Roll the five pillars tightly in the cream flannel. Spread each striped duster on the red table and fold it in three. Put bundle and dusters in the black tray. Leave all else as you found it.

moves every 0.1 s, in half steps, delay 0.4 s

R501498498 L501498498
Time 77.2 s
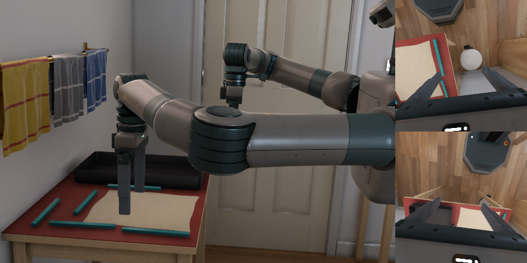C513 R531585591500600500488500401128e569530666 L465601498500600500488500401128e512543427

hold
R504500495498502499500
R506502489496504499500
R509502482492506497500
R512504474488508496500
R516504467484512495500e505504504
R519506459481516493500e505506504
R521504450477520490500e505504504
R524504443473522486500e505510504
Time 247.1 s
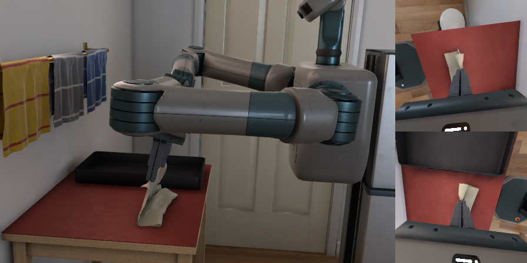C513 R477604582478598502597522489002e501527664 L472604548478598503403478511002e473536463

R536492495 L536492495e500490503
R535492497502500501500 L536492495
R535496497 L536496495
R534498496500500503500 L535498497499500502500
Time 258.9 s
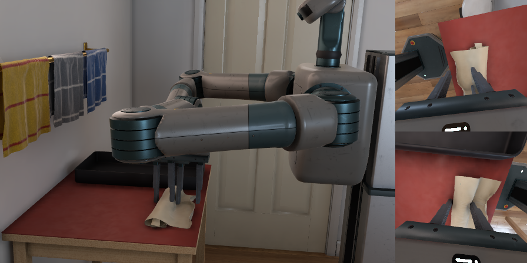C513 R482633575498599486599500485058e501551665 L495620547501600508401500512062e474550460

L460520512
L473532509
L486546505
L495550504
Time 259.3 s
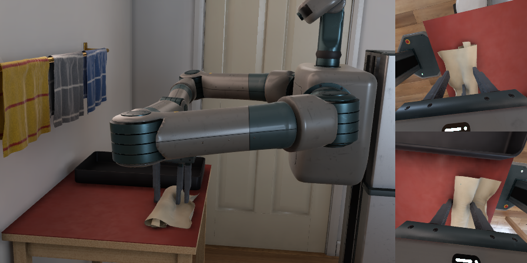C513 R482633575498599486599500485058e501551665 L485621550502599511401500514073e474552459

L502546501
L503536500502500501497
L500522500
L496508499500500500497
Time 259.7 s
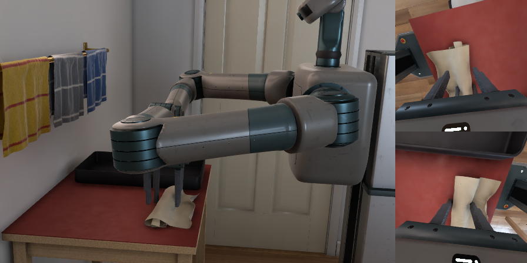C513 R482633575498599486599500485058e501551665 L480626552502599513401500515073e475557459

L496502499500500500500
L497498500500500500497
L497498500
L497498500500500500497
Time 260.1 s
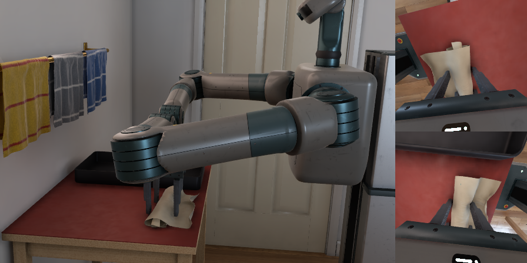C513 R482633575498599486599500485058e501551665 L480632552502599514401500515070e475560459

hold
L500498500500500500497
hold
hold
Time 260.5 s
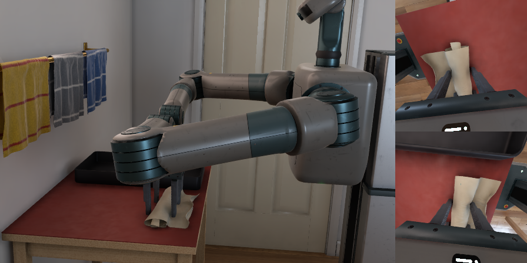C513 R482633575498599486599500485058e501551665 L479633553502599514401500515064e475560459

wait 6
R500498500500500500497 L500498500500500500497
R497496500 L497498500
L497498500500500500497
R497496500499500502497
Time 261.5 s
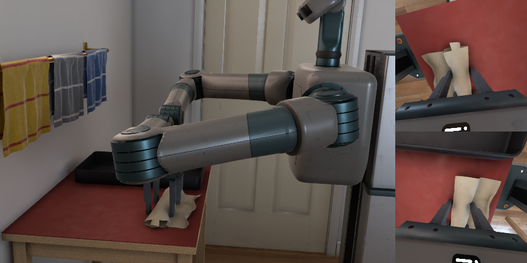C513 R482633575498599486599500485058e501551665 L478632553502599514401500515058e475560459

L500498500502500501497
R501498498500500500497
L503498500500500500497
hold
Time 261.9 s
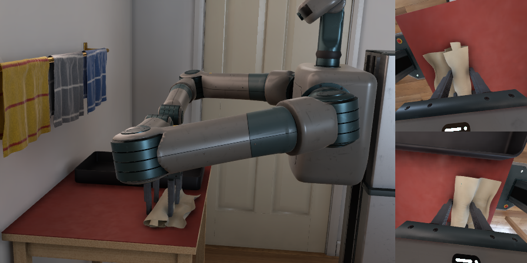C513 R481632575498599486599500485052e501550665 L478632553502599513401500515053e475560459

hold
hold
R502498501500500500497 L500498500500500500497
hold
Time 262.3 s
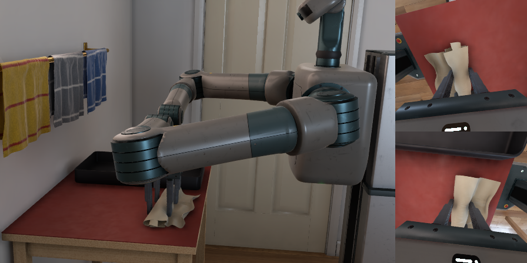C513 R481632575498599486599500485049e501550665 L478632553502599514401500515047e475560459

R500498500500500500497 L500498500
hold
L503498500499500502497
hold
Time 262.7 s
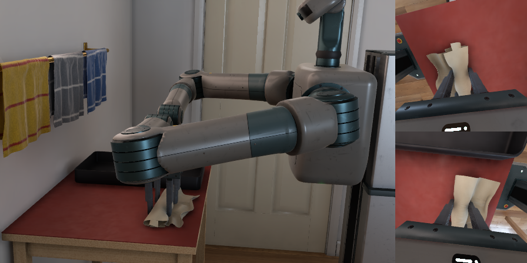C513 R481632575498599486599500485046e501550665 L478632553502599514401500515045e475560459

R503496500 L500498500
L500496500e499494502
Le500494497
hold
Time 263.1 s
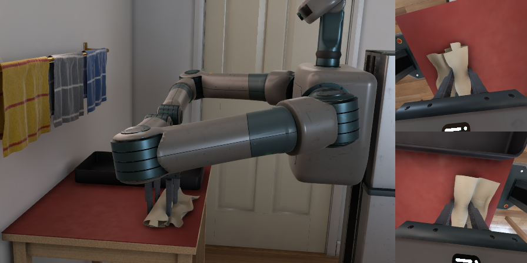C513 R481632575499599486599499485044e501550665 L478632553502599513401500515044e475560459

R501498498
hold
hold
R500496500499500502497
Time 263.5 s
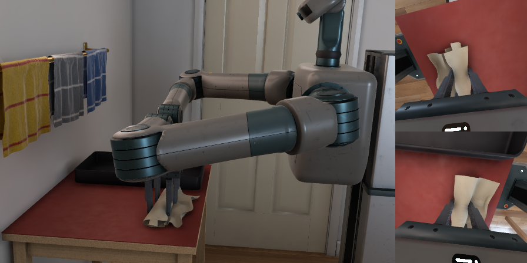C513 R481632575498599486599500485044e501550665 L477632553502599513401500515044e475559459

hold
hold
hold
hold
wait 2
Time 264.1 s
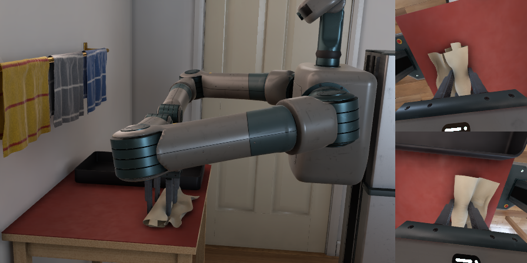C513 R481632575498599486599500485044e501550665 L477632553502599513401500515044e475559459

hold
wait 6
R498490499 L500490500
R496480499 L496480499
R490470500 L490470500
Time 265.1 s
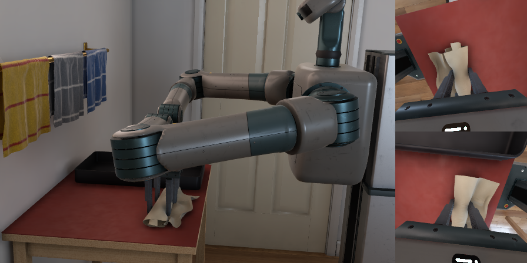C513 R481632575498599486599500485044e501550666 L477632553502599513401500515044e475559459

R486464502 L486464502
R480462503 L482462504
R478462503 L478462503500500500497
R473464502500500500497 L475464503500500500497
R470464502 L470464502502500501497
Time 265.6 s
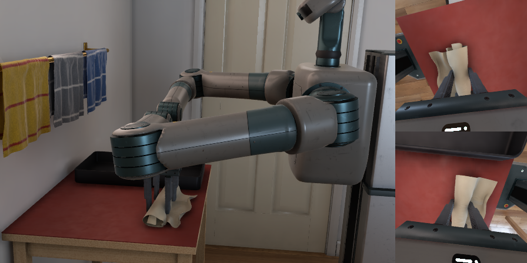C513 R480630575498599486599500485044e501549666 L476630553502599513401500515044e475557459

R470466502502500501497e495474491 L469466504502500501497
R475474503 L473472502500500500497
L484484501500500500500
R494492501500500500500
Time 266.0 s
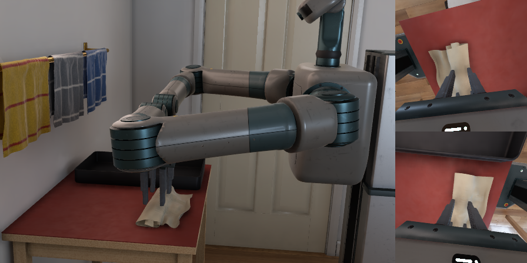C513 R476624575498599486599500485038e501545666 L473624553502599513401500515039e474554460

R499496502 L500496500
hold
hold
hold
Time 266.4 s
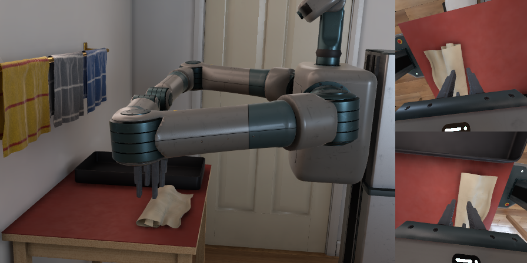C513 R471619576498599486599500485035e500542665 L468619554502599514401500515034e474551460

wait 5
R506500502497500500509 L506500505503500500508
R512504504494500501527 L511504511506500499524
R517508508492498501500 L517506521508500499500
R521512509489498501516 L520508526511498499515
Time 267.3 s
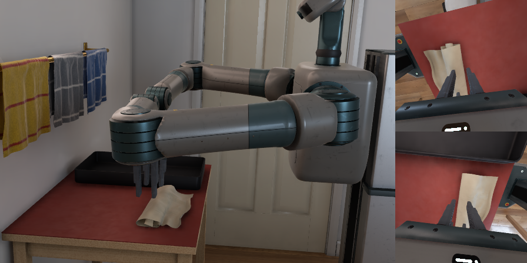C513 R471619576498599486599500485035e501542665 L468619554502599514401500515034e474551460

R521514509486498502500 L524510528511498499500
R521516509486498502500 L524512528511498499505
R516520505 L520516523511500499500
R513524503 L517522518
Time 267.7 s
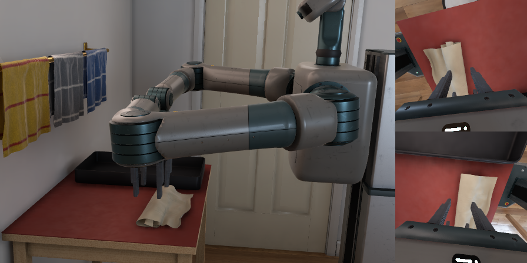C513 R472620577497599484599500485062e502543667 L469620555502599516401500515058e474552460

R509528502 L511530509
R507532501 L508532503
R504532501 L504534501
R503530500 L503534500
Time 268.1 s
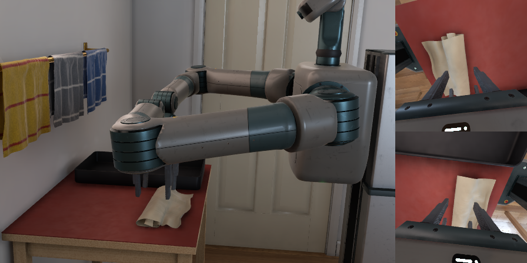C513 R475623578497597477599500486078e506547673 L472622560503597522401500514078e474556460

R501526498 L503530500
R501520498 L503522500
L503514500
L501506498
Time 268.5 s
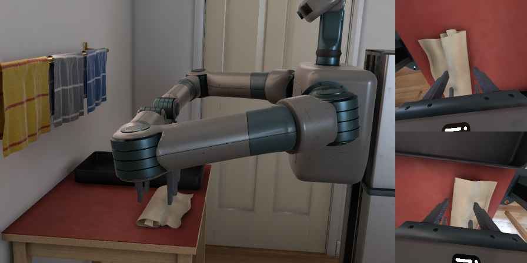C513 R476628578497597476599500486078e507550673 L474627561504597524401500514078e475560460

hold
hold
R503498500500500500497 L503498500500498500497
L504498498
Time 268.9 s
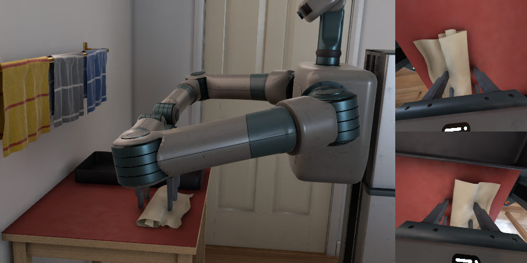C513 R476632578497597476599500486078e507553673 L474632561504597524401500514078e475562461

R504498498500500500497 L506498499500500500497
hold
R506498499500500500497 L506498499500500500497
R506498499 L507498498
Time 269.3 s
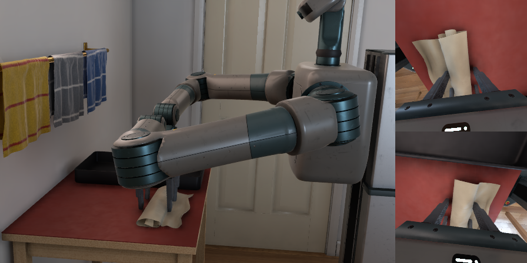C513 R476632578497597476599500486075e507553673 L474632561503597524401500514075e475563460

R508498499500500500497 L508498499500500500497
R508500499 L508498499
R510500497500500500497 L508498499500500500497
R508500499 L510498497
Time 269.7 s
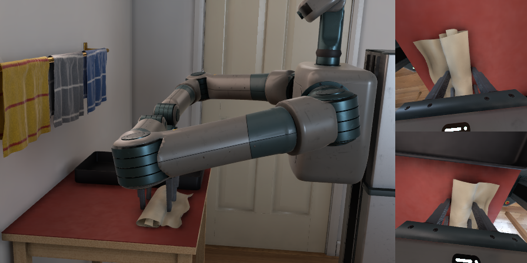C513 R477632578497597476599500486069e507553673 L475632561503597524401500514069e475563460

R508498499500500500497 L510498497500500500497
R508498499 L508498499
R508498499500500500497 L508498499500500500497
R507498498
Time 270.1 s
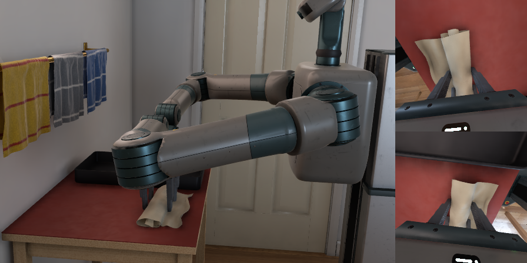C513 R478632578497597476599500486063e507553673 L476632561503597524401500514063e475563460

R506498499500500500497 L506500499500500500497
hold
R503498500502500501497 L503500500500500500497
hold
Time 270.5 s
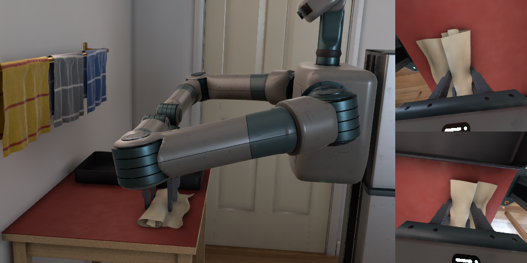C513 R479632578497597476599500486058e507553674 L477632561503597524401500514058e475563460

R501498498
hold
hold
hold
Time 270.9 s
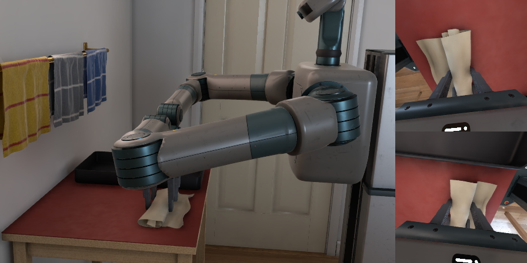C513 R479632578497597476599500486057e508553674 L477632561504597524401500514058e475563460

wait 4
R501496498 L503496500
R501494498
R501492498 L503492500
R501490498 L501490498
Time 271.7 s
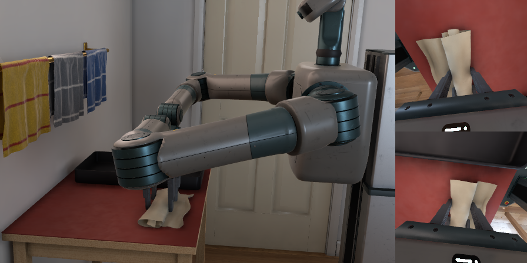C513 R479632578497597476599500486057e507553673 L477632561503597524401500514058e475563460

R503488500 L501488498
R503488500 L503488500
R503490500 L502488501
R501490498 L502490501
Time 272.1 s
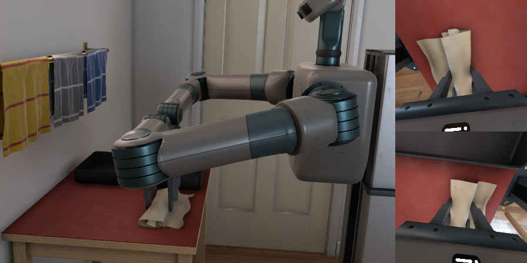C513 R479631578497597477599500487057e507553673 L477631561504597524401500514058e475563460

R501490498 L500490500
R501490498 L501492498
R501494498500500500497
R503496500 L503496500
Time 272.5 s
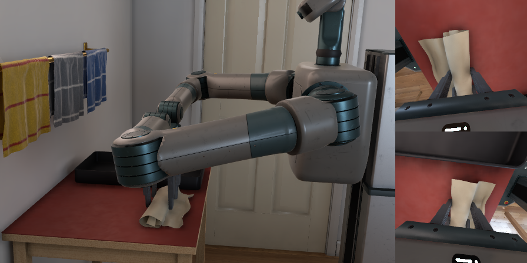C513 R479630578497597476599500486057e507552674 L477630561504597524401500514058e475562460

L503496500502500501497
hold
hold
L501498498500500500500
